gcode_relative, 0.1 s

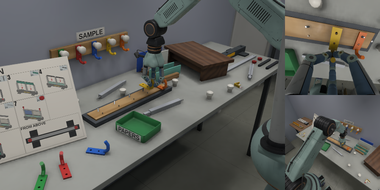R 551 143 90, 0 -1 -100, -13 -99 1, 6, tips 0 -11 146, 8 5 146, -11 6 146. Base. Camera -409 860 662, 73 -50 -47, -55 -83 4

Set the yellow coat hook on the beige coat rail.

G91 G1 X0.3 Y-2.0 Z-2.1 A0.0 B0.0 C1.0 S0.0
